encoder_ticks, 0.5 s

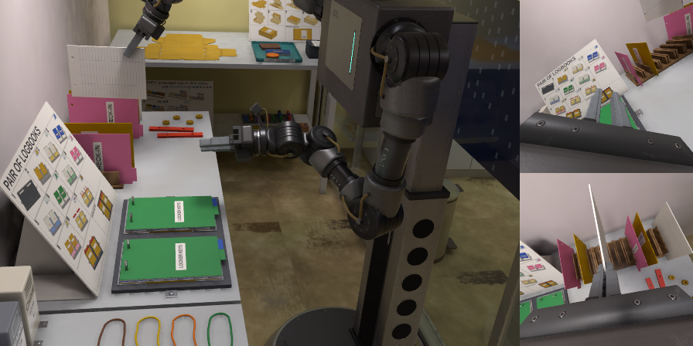R joints 118 39 -114 106 -70 -14 -16, 636 -306 1173, 56 -9 -82, -16 -99 0, 2. L joints 1 0 -65 119 61 -22 -72, 460 -1 1021, 98 -17 -10, -19 -67 -72, 17. Torso joints 826. Base. Camera 613 1293 1616, -20 -87 -46, -98 20 5
3391,2487,756,3251,1256,1885,1870,2,2058,2043,1313,3408,2748,1793,1223,17,826,0,0,2048

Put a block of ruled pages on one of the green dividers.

3406,2273,725,3257,1236,1906,2122,0,2115,1991,1334,3374,2708,1753,1466,20,826,0,0,2048
